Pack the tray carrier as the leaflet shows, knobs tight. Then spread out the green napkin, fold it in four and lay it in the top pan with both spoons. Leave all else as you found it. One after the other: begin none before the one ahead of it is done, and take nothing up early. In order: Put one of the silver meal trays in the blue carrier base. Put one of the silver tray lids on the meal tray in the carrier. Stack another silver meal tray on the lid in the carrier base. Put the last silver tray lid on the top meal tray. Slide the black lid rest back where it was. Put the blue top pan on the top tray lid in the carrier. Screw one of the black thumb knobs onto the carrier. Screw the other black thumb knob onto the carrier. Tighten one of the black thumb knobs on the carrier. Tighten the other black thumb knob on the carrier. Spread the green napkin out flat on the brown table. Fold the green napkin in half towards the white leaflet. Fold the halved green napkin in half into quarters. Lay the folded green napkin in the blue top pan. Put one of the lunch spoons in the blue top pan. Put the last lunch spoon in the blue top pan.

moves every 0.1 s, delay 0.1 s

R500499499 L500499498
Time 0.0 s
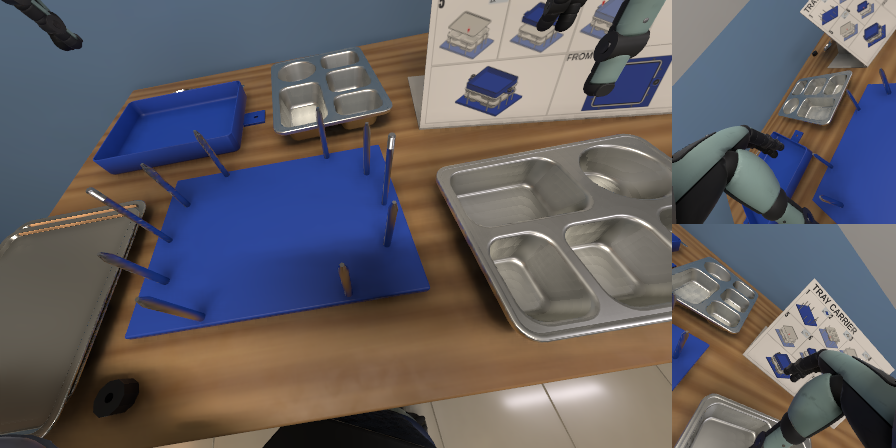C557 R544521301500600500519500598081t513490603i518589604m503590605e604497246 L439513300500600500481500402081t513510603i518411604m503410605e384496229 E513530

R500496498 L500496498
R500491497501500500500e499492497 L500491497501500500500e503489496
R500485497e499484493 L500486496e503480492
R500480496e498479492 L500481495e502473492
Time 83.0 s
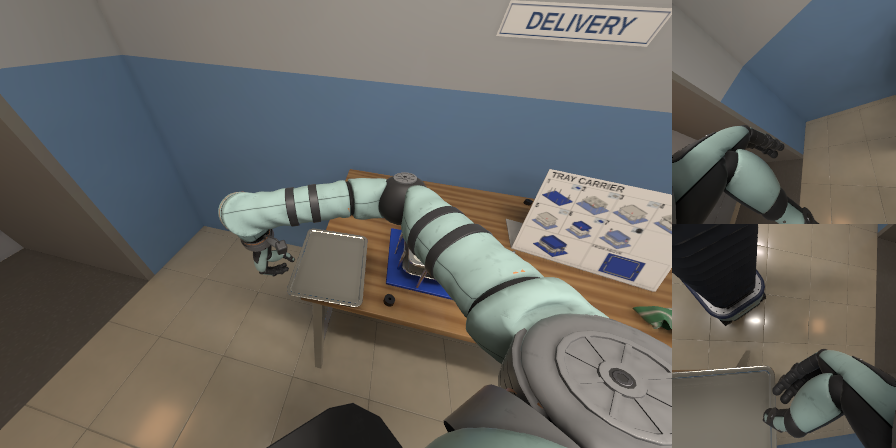C542 R477614338559567545442574467016t512525604i518554605m504554605e536557333 L386535287500600500546500411081t513510603i518411604m503410605e405494192 E473537

R492519494498488495500
R494527495499492497500
R496532496500496499500
R498533496
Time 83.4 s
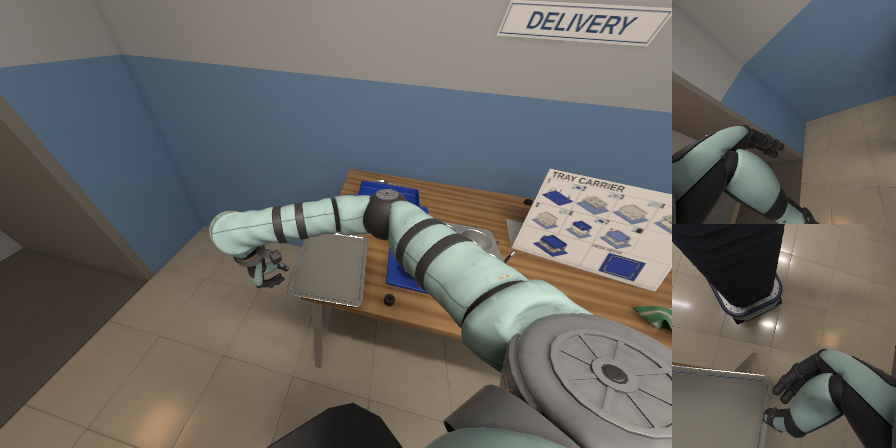C542 R474626336557564552453577457016t512525604i518554605m504554605e529567329 L386535287500600500546500411081t513510603i518411604m503410605e406494192 E473537

R498531496500499501500
R499524497
R500516498
R501507499
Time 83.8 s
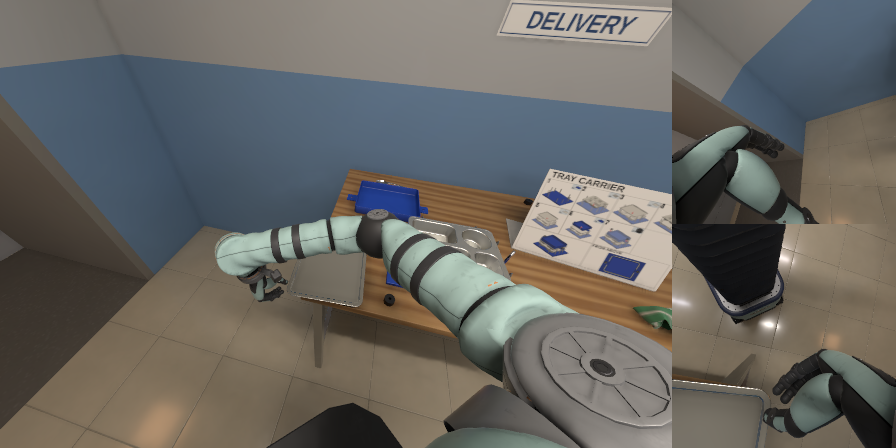C542 R472638335556564552453577456016t512525604i518554605m504554605e528575326 L386535287500600500546500411081t513510603i518411604m503410605e405494192 E473537

hold
hold
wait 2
R501504500
R502509501500501500500
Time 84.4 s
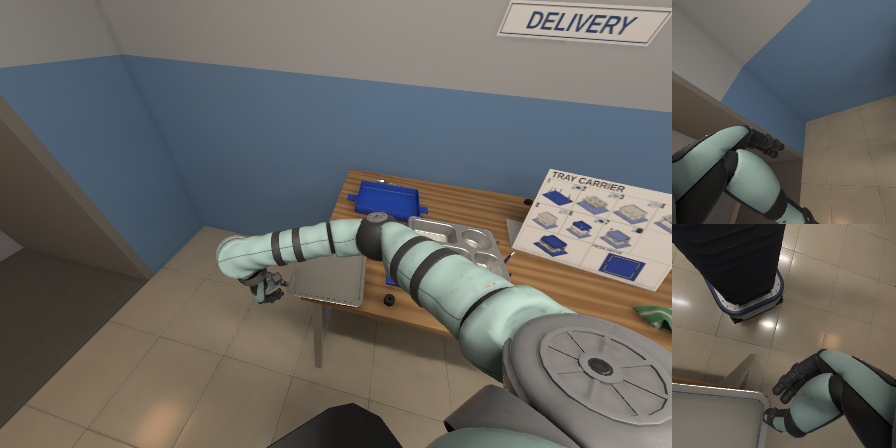C542 R472638335556564553453577456016t512525604i518554605m504554605e528575326 L386535287500600500546500411081t513510603i518411604m503410605e405494192 E473537

R502513501
R503516501
R505513503
R507507504
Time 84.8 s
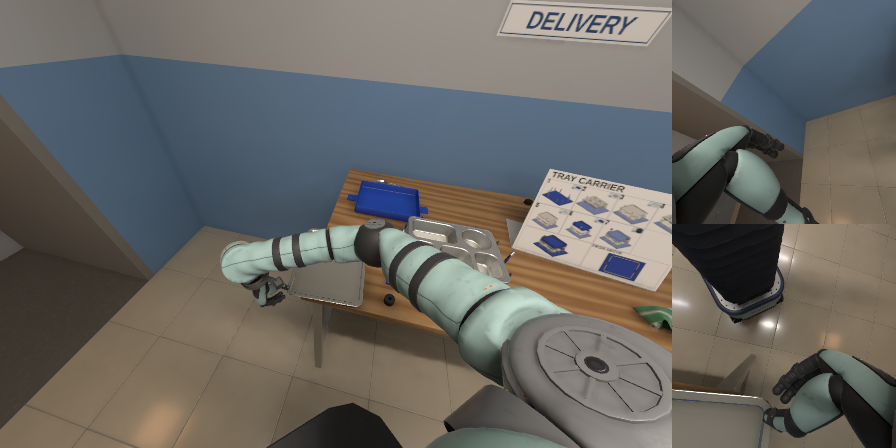C542 R473645335556564552453577456016t512525604i518554605m504554605e528579325 L386535287500600500546500411081t513510603i518411604m503410605e405494192 E473537

R508503505
R508500506
R507499505
R506499504
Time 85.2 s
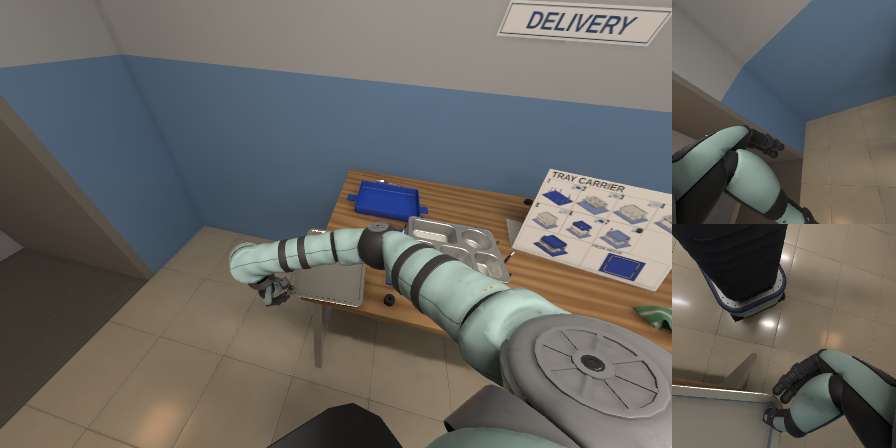C542 R476647338556564552453577457016t512525604i518554605m504554605e530580325 L386535287500600500546500411081t513510603i518411604m503410605e405494192 E473537

R504499503
hold
R502498499500501500500
Rt500503500i500497500m500497500
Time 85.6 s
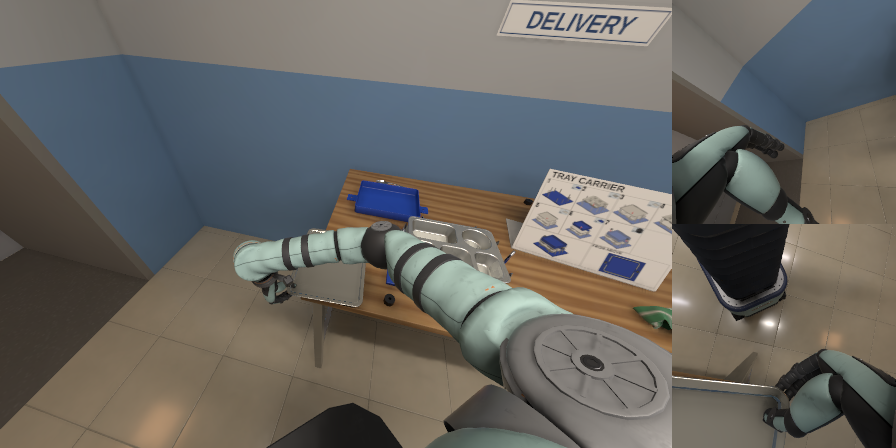C542 R477647339556564552453577456016t512525604i518554605m504554605e531580326 L386535287500600500546500411081t513510603i518411604m503410605e405494192 E473537

Rt500505500i500495500m500495500
R501499500i500494500m500495500
Rt500504500i500494500m500495500
Rt500504500i500494500m500495500
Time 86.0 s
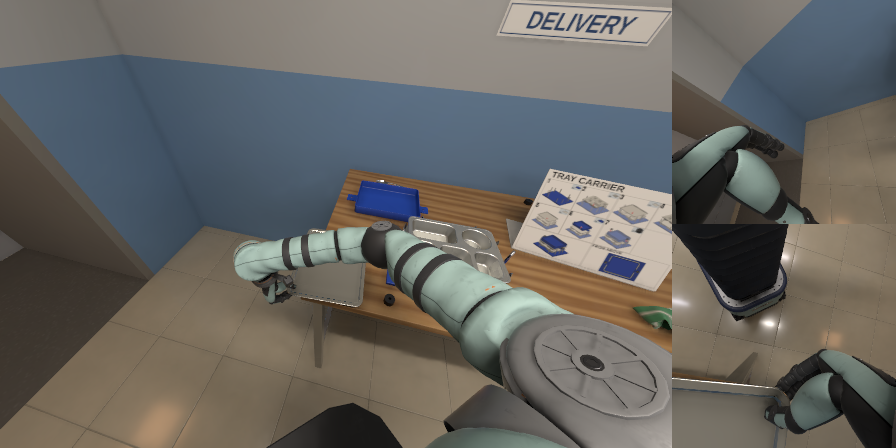C542 R477647339557564551452577457007t513529604i518549606m504549605e531580326 L386535287500600500546500411081t513510603i518411604m503410605e405494192 E473537

Rt500499500i500499500m500494500
Rt501508497i499494497m500498498
Rt502521491i499486493m500495496
Rt504532483i498480489m500492494
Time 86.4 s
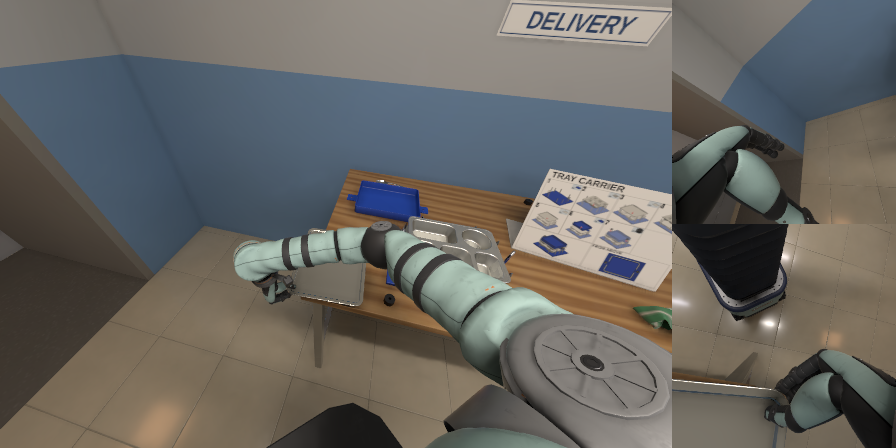C542 R477647339557564552452577457002t513531604i518546605m503546605e531580326 L386535287500600500546500411081t513510603i518411604m503410605e405494192 E473537

Rt505532482i498479489m501490494
Rt504530483
Rt504529484i497479489
Rm500489494
Rm499489494
